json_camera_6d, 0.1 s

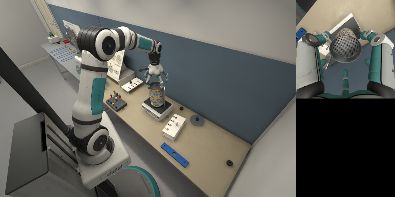R 56 -112 975, 9 72 69, 71 -53 46, 123, tips 0 -70 147, 66 -22 147, 41 56 147, -41 56 147, -66 -22 147. Base. Camera 1696, -9 -72 -69
{"arm": {"position": [0.056, -0.112, 0.975], "rotation": [-0.695, -0.453, 0.558, 0.713, -0.530, 0.459], "gripper": 0.123, "thumb": [0.000, -0.070, 0.147], "index": [0.066, -0.022, 0.147], "middle": [0.041, 0.056, 0.147], "ring": [-0.041, 0.056, 0.147], "little": [-0.066, -0.022, 0.147]}, "base": [0.000, 0.000, 0.000]}

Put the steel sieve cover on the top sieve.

{"arm": {"position": [0.055, -0.116, 0.973], "rotation": [-0.695, -0.453, 0.558, 0.713, -0.529, 0.460], "gripper": 0.124, "thumb": [0.000, -0.070, 0.147], "index": [0.067, -0.022, 0.147], "middle": [0.041, 0.057, 0.147], "ring": [-0.041, 0.056, 0.147], "little": [-0.066, -0.022, 0.147]}, "base": [0.000, 0.000, 0.000]}
